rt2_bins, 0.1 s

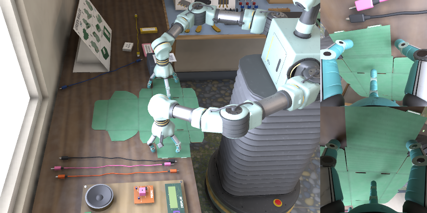R 549 -140 821, -11 5 -99, -93 35 12, 142, tips 0 -84 146, 71 41 146, -71 41 147. L 572 225 824, -15 -6 -99, 93 33 -16, 100, tips 0 59 147, 50 -29 147, -50 -29 147. Base. Camera 692 1113 1892, -7 -72 -69, -100 7 3

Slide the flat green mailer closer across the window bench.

0 125 130 127 127 129 129 0 128 128 128 128 128 128 128 128 128 123 128 128 128 128 128 77 128 128 128 128 128 128 128 128 128 128 128 128
